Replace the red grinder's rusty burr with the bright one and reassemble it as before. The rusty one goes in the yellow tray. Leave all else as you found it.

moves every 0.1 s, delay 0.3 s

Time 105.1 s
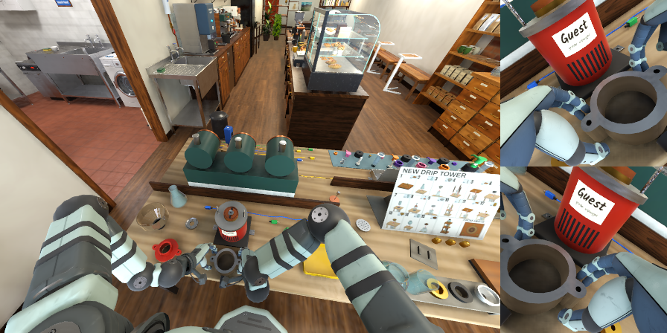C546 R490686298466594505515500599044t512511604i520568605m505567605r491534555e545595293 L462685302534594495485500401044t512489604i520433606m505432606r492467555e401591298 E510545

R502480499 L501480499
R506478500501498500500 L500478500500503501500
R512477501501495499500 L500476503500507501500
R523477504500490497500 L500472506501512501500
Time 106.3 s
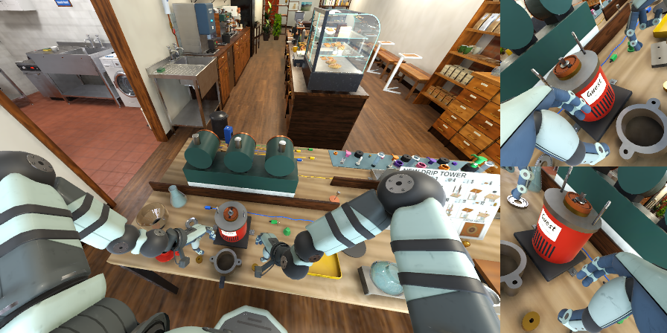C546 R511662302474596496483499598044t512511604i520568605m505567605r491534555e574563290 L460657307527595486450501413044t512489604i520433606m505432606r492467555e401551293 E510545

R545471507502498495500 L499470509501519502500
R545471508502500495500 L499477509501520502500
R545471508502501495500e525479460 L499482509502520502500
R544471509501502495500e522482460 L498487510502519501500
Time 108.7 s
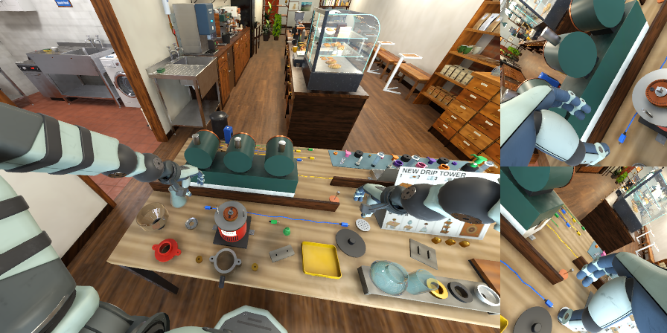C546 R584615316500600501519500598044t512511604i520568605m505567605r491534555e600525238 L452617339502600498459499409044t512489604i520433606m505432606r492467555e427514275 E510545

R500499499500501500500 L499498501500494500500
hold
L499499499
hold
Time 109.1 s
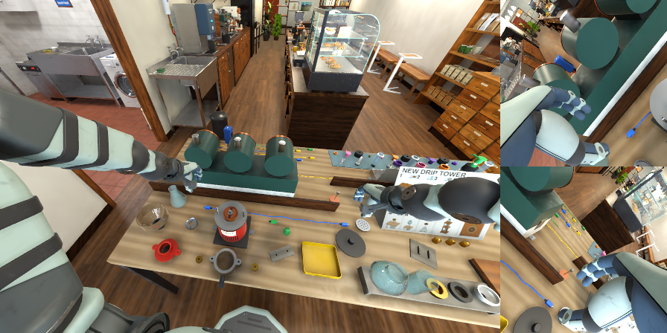C546 R584615316500600500519500598044t512511604i520568605m505567605r491534555e600525238 L452615342500600500479500402044t512489604i520433606m505432606r492467555e435512274 E510545

hold
hold
hold
hold
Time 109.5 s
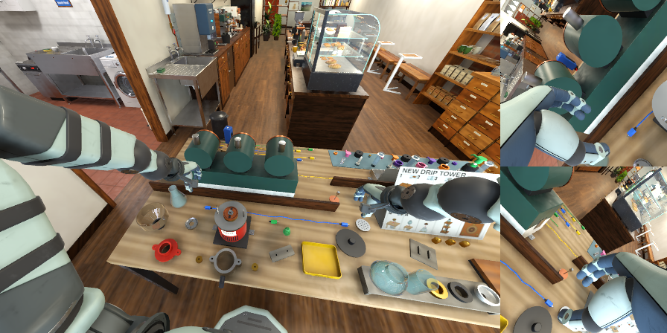C546 R584615316500600500519500598044t512511604i520568605m505567605r491534555e600525239 L451615342500600500481500402044t512489604i520433606m505432606r492467555e436512274 E510545

R498500498
hold
hold
R499499499
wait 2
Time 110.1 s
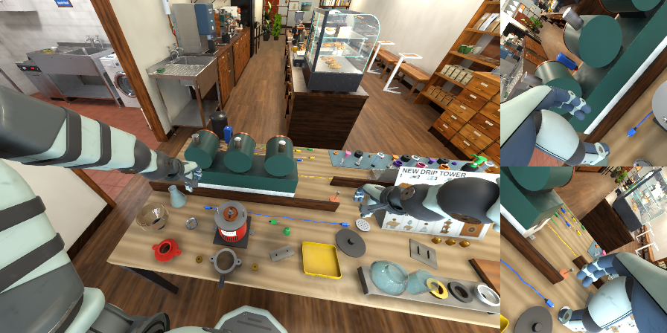C546 R584615316500600500519500598044t512511604i520568605m505567605r491534555e600525239 L451615342500600500481500402044t512489604i520433606m505432606r492467555e435512274 E510545

B499501499
B497505497
B494510494
B491515491
B488519488
B486524486
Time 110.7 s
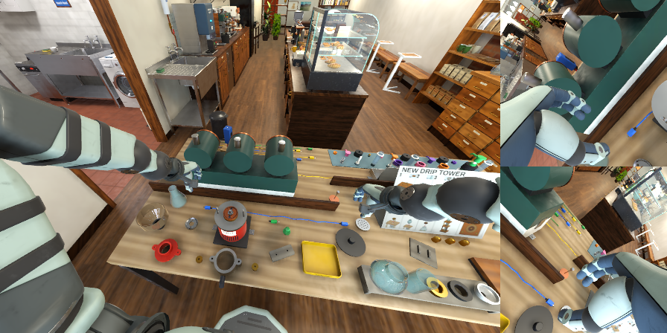C546 R583615316499600500519500598044t512511604i520568605m505567605r491534555e600525239 L451615342500600500481500402044t512489604i520433606m505432606r492467555e435512274 E510545

B483528483
B481533480
B479537477
B477541475
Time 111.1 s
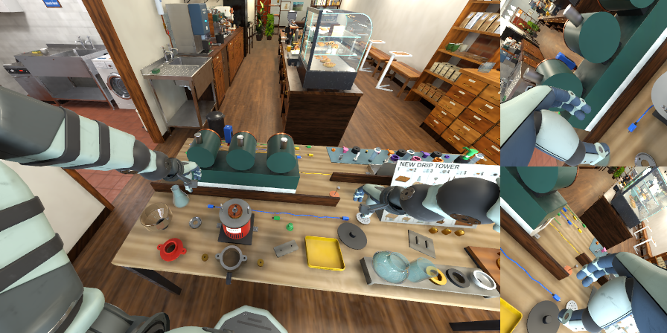C546 R583615316500600500519500598044t512511604i520568605m505567605r491534555e601524240 L451615342500600500481500402044t512489604i520433606m505432606r492467555e436512274 E510545

B474544473
B472548471
B470552469
B468555467
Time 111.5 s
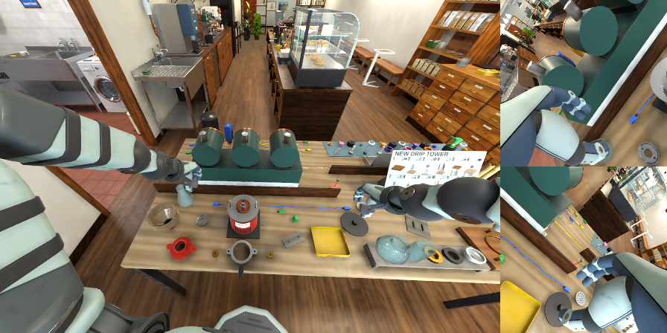C546 R583615316499600500519500598044t512511604i520568605m505567605r491534555e602525240 L451615342500600500481500402044t512489604i520433606m505432606r492467555e437512274 E510545

B467557466
B466560464
B465562462
B464564461
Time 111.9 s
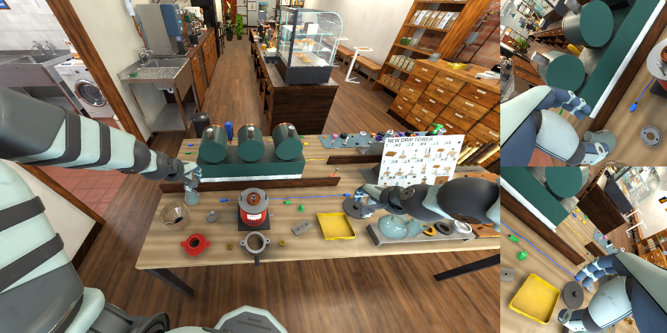C546 R583615316500600500519500598044t512511604i520568605m505567605r491534555e603525241 L451615342500600500481500402044t512489604i520433606m505432606r492467555e437512275 E510545

B463566460
B463567460
B462567459
B461568459
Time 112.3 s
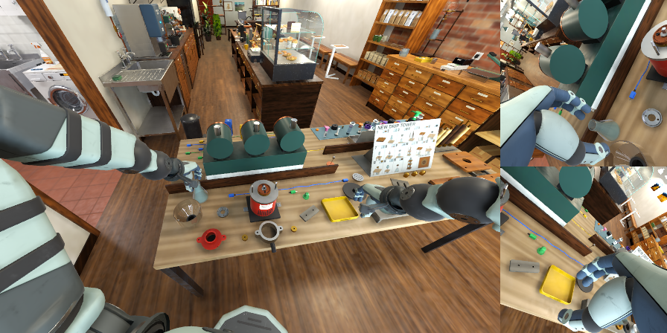C546 R584615316500600500519500598044t512511604i520568605m505567605r491534555e603525242 L451615342500600500481500402044t512489604i520433606m505432606r492467555e438512275 E510545

B461568459
B462568460
B463567460
B463567460
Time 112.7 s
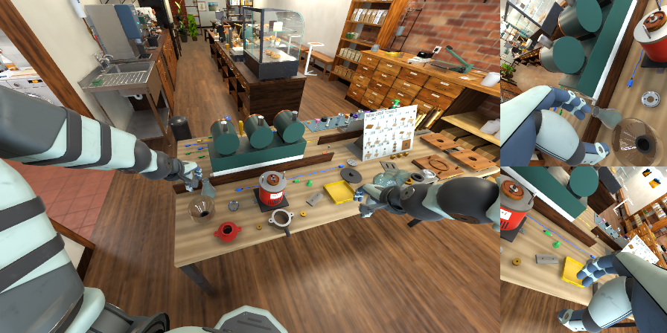C546 R584615316500600500519500598044t512511604i520568605m505567605r491534555e603525242 L451615342500600500481500402044t512489604i520433606m505432606r492467555e438512275 E510545

B463565460
B464563461
B465561463
B467559465
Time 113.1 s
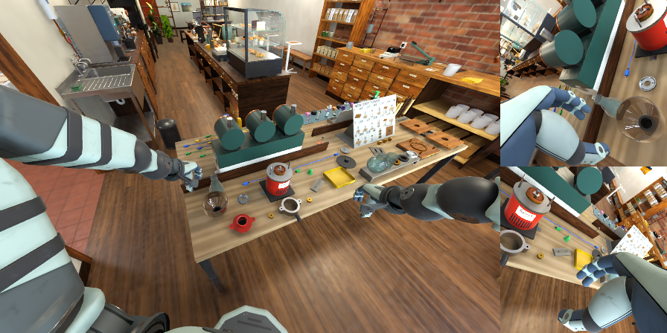C546 R584615316500600500519500598044t512511604i520568605m505567605r491534555e603525242 L452615342500600500481500402044t512489604i520433606m505432606r492467555e438512275 E510545

B468557466
B469554467
B471551469
B473547472
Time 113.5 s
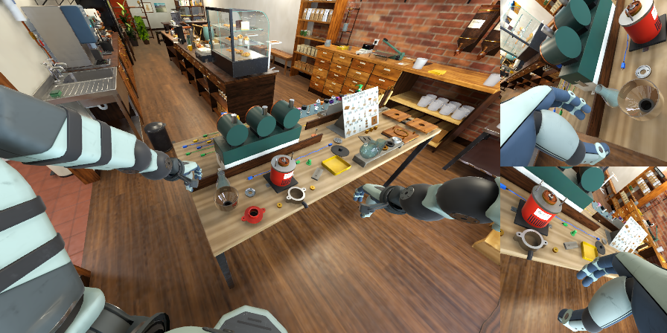C546 R584615316500600501519500598044t512511604i520568605m505567605r491534555e603525242 L452615342500600500481500402044t512489604i520433606m505432606r492467555e438512276 E510545

B475544473
B477539476
B479535478
B481531481
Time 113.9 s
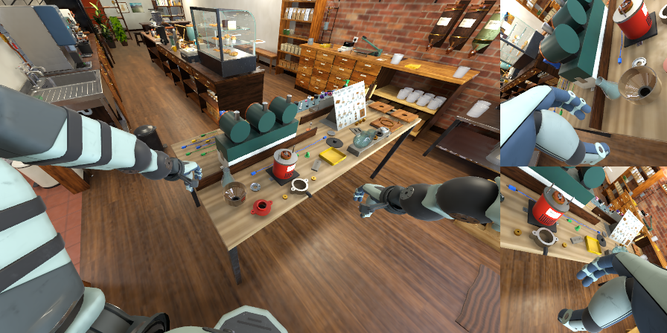C546 R584615316500600500519500598044t512511604i520568605m505567605r491534555e603525241 L452615342500600500481500402044t512489604i520433606m505432606r492467555e438512275 E510545

B484527484
B487522487
B489518489
B492513492
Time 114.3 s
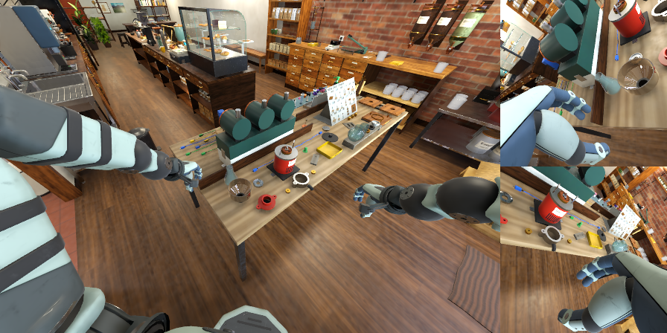C546 R584615316500600500519500598044t512511604i520568605m505567605r491534555e602525240 L452615342500600500481500402044t512489604i520433606m505432606r492467555e437512275 E510545

B495508495
hold
hold
hold
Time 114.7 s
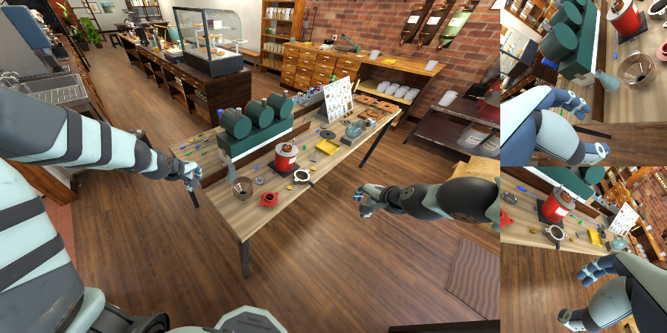C546 R584615316500600500519500598044t512511604i520568605m505567605r491534555e601525239 L452615342500600500481500402044t512489604i520433606m505432606r492467555e437512275 E510545

B500501499
B501505498
B502510496
B503516494
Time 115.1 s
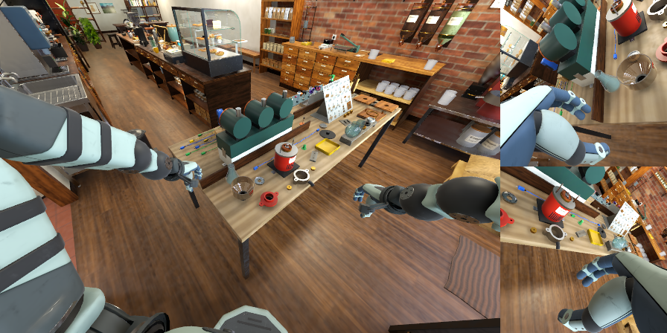C546 R584615316500600500519500598044t512511604i520568605m505567605r491534555e600525239 L451615342500600500481500402044t512489604i520433606m505432606r492467555e435512274 E510545

B505522492
B506528491
B508533488
B509538486
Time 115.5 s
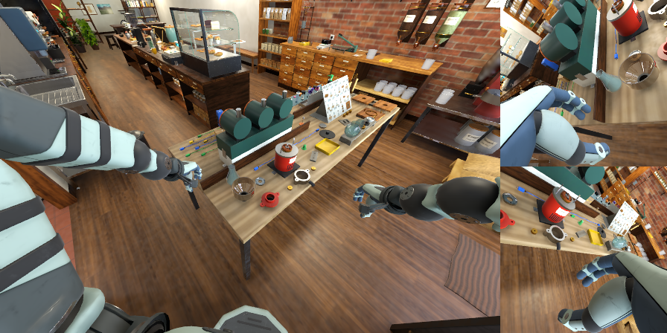C546 R583615316499600501519500598044t512511604i520568605m505567605r491534555e600525239 L451615342500600500481500402044t512489604i520433606m505432606r492467555e435512274 E510545

B510543484
B511547483
B512551481
B513555480
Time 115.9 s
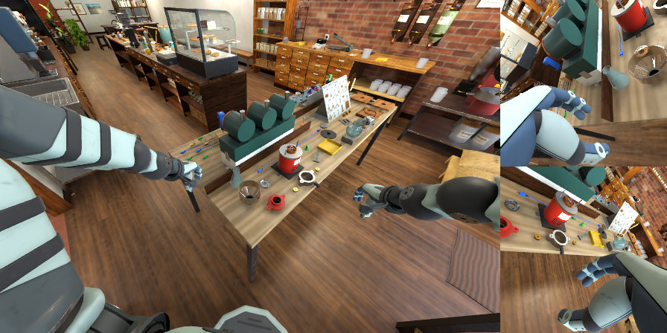C546 R583615316500600500519500598044t512511604i520568605m505567605r491534555e601525239 L451615342500600500481500402044t512489604i520433606m505432606r492467555e437512273 E510545

B514559478
B515562477
B516564476
B516568475
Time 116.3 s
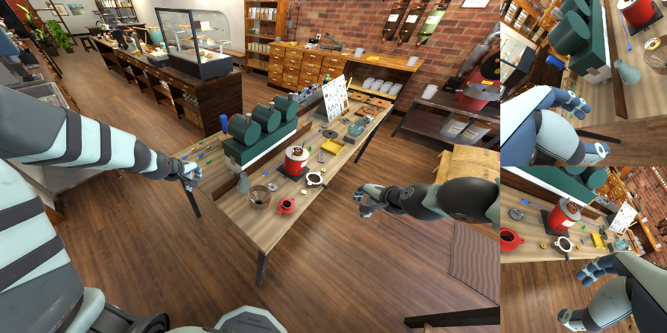C546 R583615316500600500519500598044t512511604i520568605m505567605r491534555e602525239 L451615342500600500481500402044t512489604i520433606m505432606r492467555e437512273 E510545

B517570474
B517571474
B518572474
B518572474
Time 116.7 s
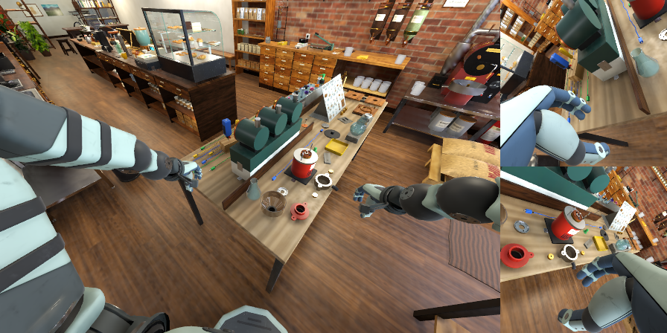C546 R584615316500600500519500598044t512511604i520568605m505567605r491534555e603525239 L451615342500600500481500402044t512489604i520433606m505432606r492467555e438512273 E510545

B518573473
B518573473
B517572473
B517571474
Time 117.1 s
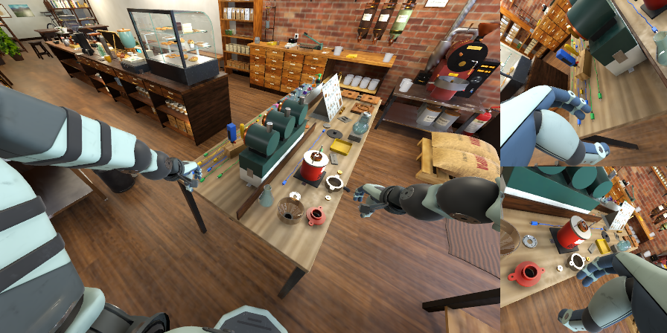C546 R584615316500600500519500598044t512511604i520568605m505567605r491534555e604525239 L452615342500600500481500402044t512489604i520433606m505432606r492467555e439512273 E510545

B517569474
B517566475
B516564476
B515561478
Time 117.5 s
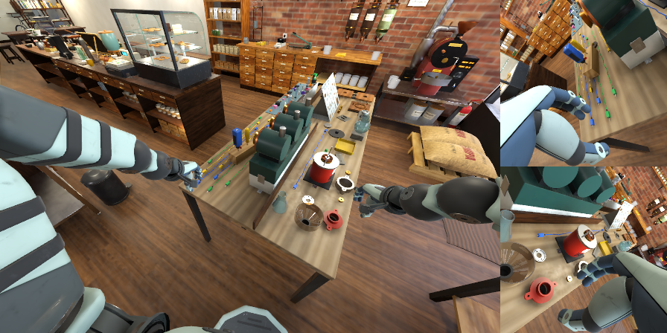C546 R584615316500600500519500598044t512511604i520568605m505567605r491534555e604525238 L452615342500600500481500402044t512489604i520433606m505432606r492467555e439512272 E510545

B514558479
B513554480
B511551481
B510546483
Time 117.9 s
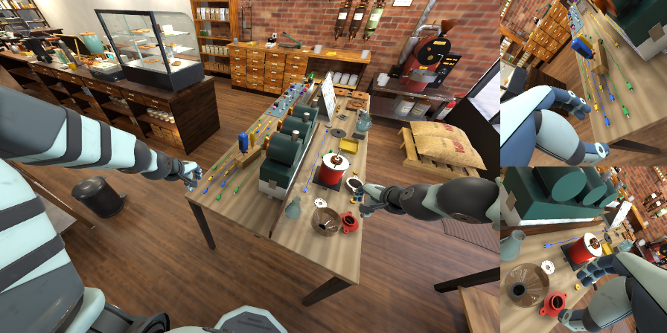C546 R584615316500600500519500598044t512511604i520568605m505567605r491534555e603525238 L452615342500600500481500402044t512489604i520433606m505432606r492467555e438512273 E510545

B510542485
B509536487
B507531488
B506526490
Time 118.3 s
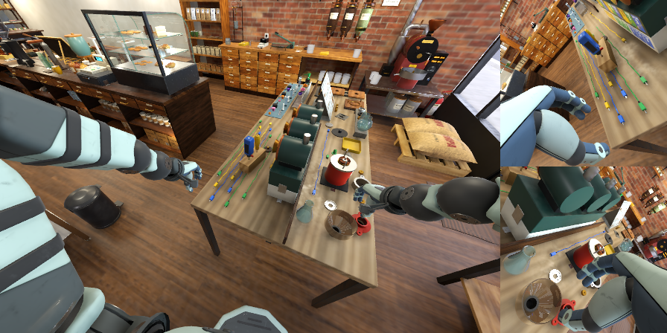C546 R584615316500600500519500598044t512511604i520568605m505567605r491534555e603525238 L452615342500600500481500402044t512489604i520433606m505432606r492467555e438512273 E510545

B505521493
B503515495
B501509497
hold
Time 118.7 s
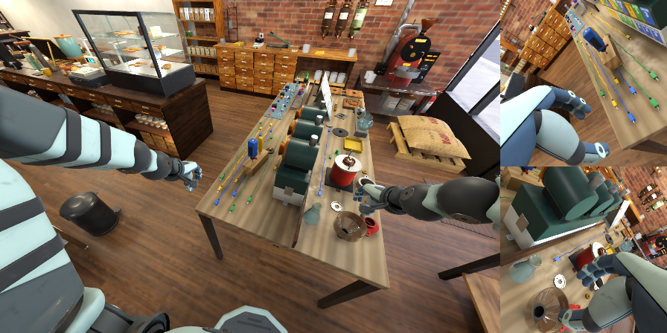C546 R584615316500600500519500598044t512511604i520568605m505567605r491534555e602525238 L452615342500600500481500402044t512489604i520433606m505432606r492467555e437512273 E510545

B501504498
B502508497
B504514495
B505520494
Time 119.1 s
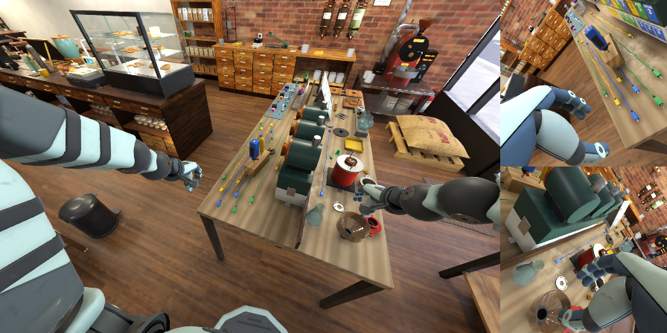C546 R584615316500600500519500598044t512511604i520568605m505567605r491534555e601525238 L452615342500600500481500402044t512489604i520433606m505432606r492467555e436512274 E510545

B506526492
B507531490
B508536487
B509541486
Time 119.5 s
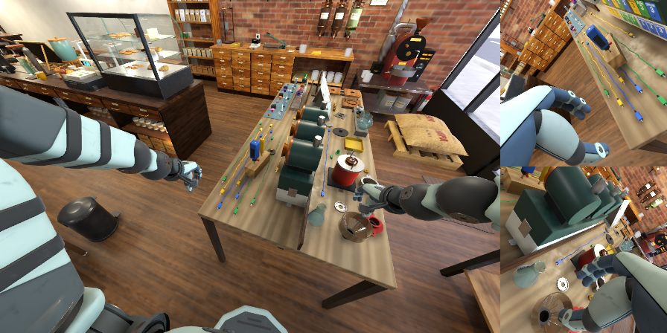C546 R583615316499600500519500598044t512511604i520568605m505567605r491534555e600525239 L451615342500600500481500402044t512489604i520433606m505432606r492467555e435512274 E510545

B510546485
B512550483
B513554482
B514558481
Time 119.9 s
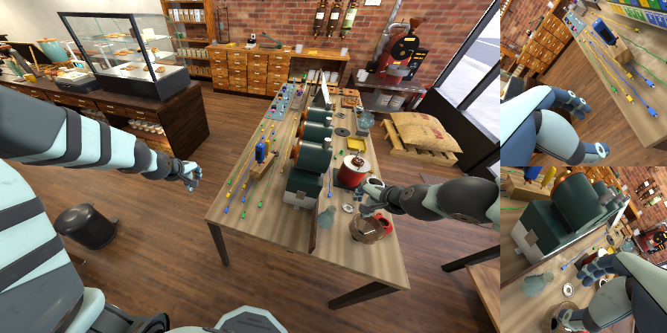C546 R583615316499600500519500598044t512511604i520568605m505567605r491534555e602525239 L451615342500600500481500402044t512489604i520433606m505432606r492467555e437512274 E510545

B515561480
B516565478
B516567477
B516569477
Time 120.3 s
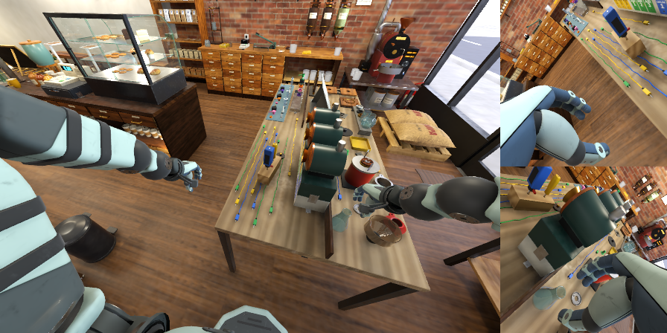C546 R584615316500600500519500598044t512511604i520568605m505567605r491534555e603525239 L451615342500600500481500402044t512489604i520433606m505432606r492467555e438512273 E510545

B517570476
B517572476
B517573476
B517573476
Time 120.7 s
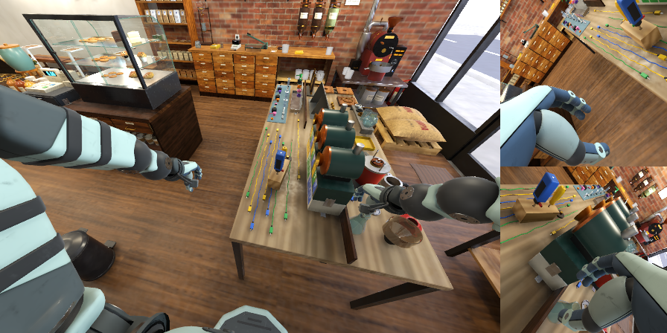C546 R584615316500600500519500598044t512511604i520568605m505567605r491534555e603525238 L451615342500600500481500402044t512489604i520433606m505432606r492467555e438512273 E510545

B518572475
B518572476
B517572476
B517570477
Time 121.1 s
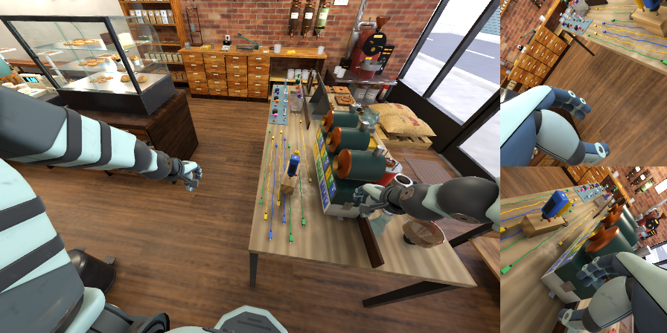C546 R584615316500600500519500598044t512511604i520568605m505567605r491534555e604525238 L452615342500600500481500402044t512489604i520433606m505432606r492467555e439512272 E510545

B516567477
B516565478
B515563479
B514560480
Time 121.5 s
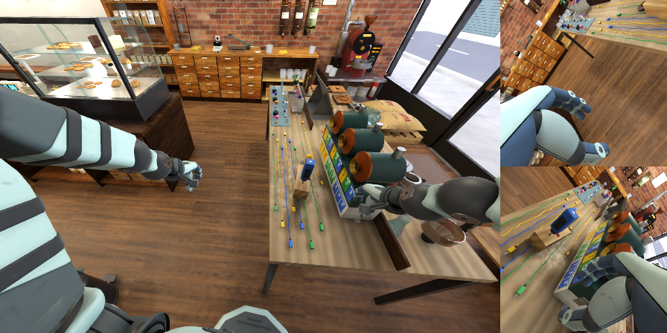C546 R584615316500600500519500598044t512511604i520568605m505567605r491534555e604525238 L452615342500600500481500402044t512489604i520433606m505432606r492467555e439512272 E510545

B513555481
B512552482
B511548484
B510544486
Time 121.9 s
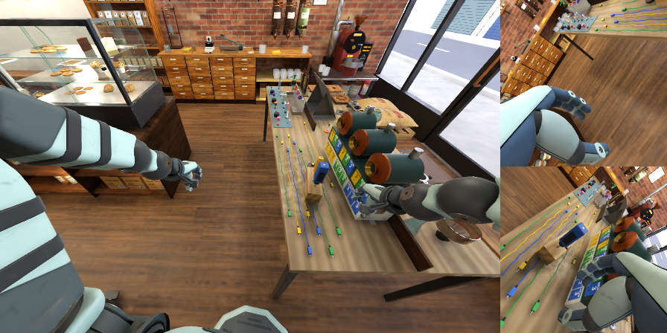C546 R584615316500600500519500598044t512511604i520568605m505567605r491534555e603525238 L452615342500600500481500402044t512489604i520433606m505432606r492467555e438512273 E510545

B509538487
B508533489
B506528491
B505523493
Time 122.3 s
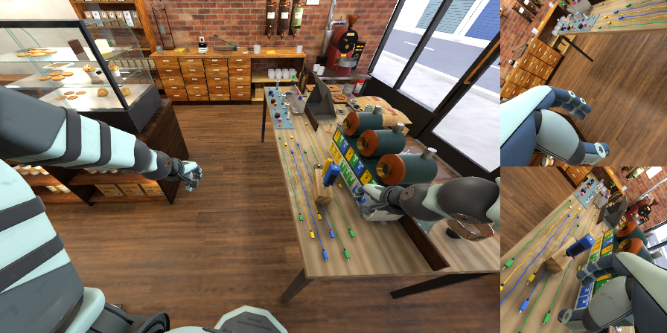C546 R584615316500600500519500598044t512511604i520568605m505567605r491534555e603525238 L452615342500600500481500402044t512489604i520433606m505432606r492467555e438512273 E510545

B504517494
B503511496
B501506498
hold
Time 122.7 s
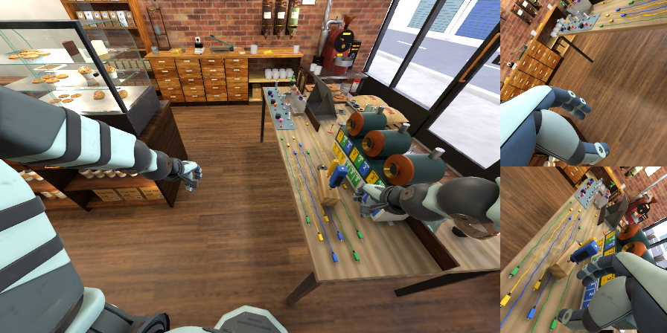C546 R584615316500600500519500598044t512511604i520568605m505567605r491534555e602525238 L452615342500600500481500402044t512489604i520433606m505432606r492467555e437512273 E510545

hold
hold
hold
hold
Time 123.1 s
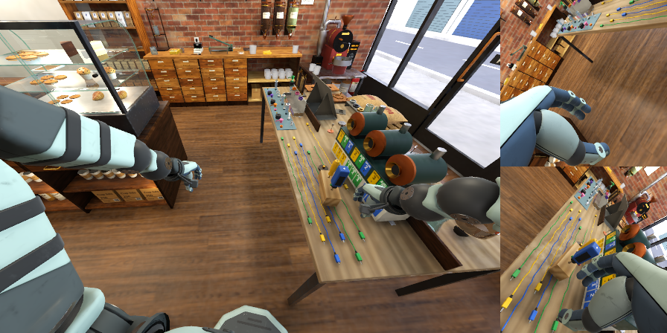C546 R584615316500600500519500598044t512511604i520568605m505567605r491534555e600525238 L452615342500600500481500402044t512489604i520433606m505432606r492467555e436512274 E510545

hold
B502502496
B506506488
B511512477
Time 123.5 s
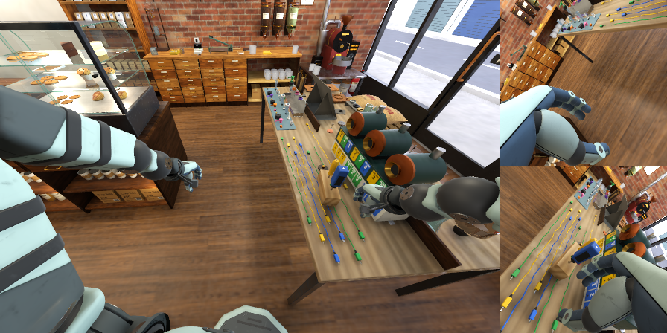C546 R584615316500600500519500598044t512511604i520568605m505567605r491534555e600525239 L451615342500600500481500402044t512489604i520433606m505432606r492467555e435512274 E510545

B517518466
B522523455
B528528446
B532532438
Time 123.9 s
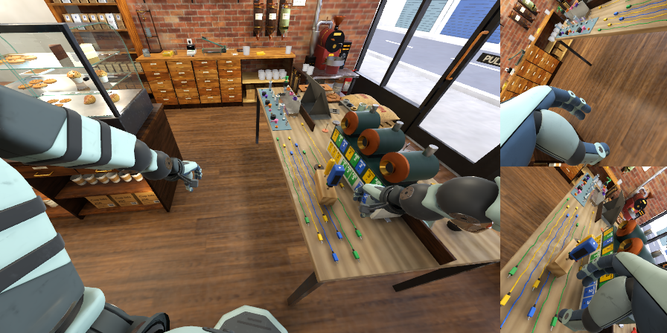C546 R583615317499600501519499598044t512511604i520568605m505567605r491534555e600525240 L451614342500600500481500402044t512489604i520433606m505432606r492467555e435512274 E510545

B536535431
B538537425
B541539420
B542541418
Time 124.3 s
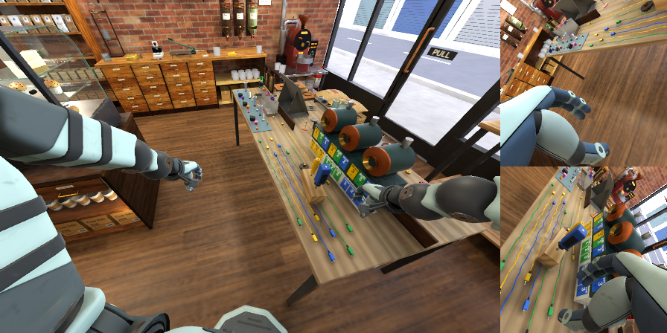C546 R584615316500600500519500598044t512511604i520568605m505567605r491534555e601525240 L452615342500600500481500402044t512489604i520433606m505432606r492467555e436512272 E510545

B542541418
B542540418
B542539420
B539538424
